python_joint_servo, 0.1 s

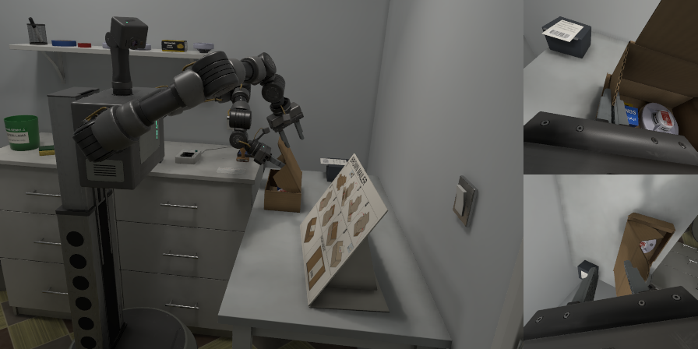R joints 121 2 -104 77 -62 15 59, 627 43 257, 38 29 -88, -82 -33 -46, 47. L joints 102 35 -116 127 -65 -64 -3, 598 227 100, 87 -2 -49, -1 -100 2, 2. Torso joints 722. Base. Camera 573 -1349 628, -4 94 -34, 100 5 4
right.servo_j([2.116, 0.037, -1.816, 1.346, -1.075, 0.255, 1.025])
right.gripper.move(0.047)
left.servo_j([1.785, 0.606, -2.026, 2.218, -1.132, -1.115, -0.051])
left.gripper.move(0.002)
torso.move(0.722)
base.move(0.000, 0.000, 0.000)

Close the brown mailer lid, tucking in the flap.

right.servo_j([2.069, -0.009, -1.762, 1.240, -1.075, 0.301, 1.137])
left.servo_j([1.782, 0.611, -2.023, 2.213, -1.118, -1.103, -0.069])
left.gripper.move(0.000)
